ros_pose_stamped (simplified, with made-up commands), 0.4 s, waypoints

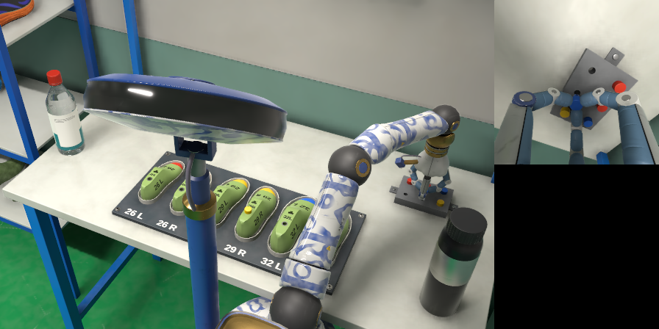R 618 -169 50, -1 0 -100, 100 -1 -1, 14, tips 0 -15 131, 13 7 132, -13 8 132. Base. Camera -655 -212 1156, 69 32 -65, 42 -91 1
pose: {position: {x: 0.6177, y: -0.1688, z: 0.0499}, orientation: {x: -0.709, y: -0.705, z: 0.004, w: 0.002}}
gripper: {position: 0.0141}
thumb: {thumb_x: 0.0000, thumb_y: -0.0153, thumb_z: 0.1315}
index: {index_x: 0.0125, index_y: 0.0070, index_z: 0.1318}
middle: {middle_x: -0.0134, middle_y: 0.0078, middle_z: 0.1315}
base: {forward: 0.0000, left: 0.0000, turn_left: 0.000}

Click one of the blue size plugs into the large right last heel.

pose: {position: {x: 0.5613, y: -0.1338, z: 0.1246}, orientation: {x: -0.709, y: -0.705, z: 0.003, w: 0.002}}
gripper: {position: 0.0000}
thumb: {thumb_x: 0.0000, thumb_y: -0.0105, thumb_z: 0.1288}
index: {index_x: 0.0052, index_y: 0.0032, index_z: 0.1270}
middle: {middle_x: -0.0060, middle_y: 0.0040, middle_z: 0.1271}
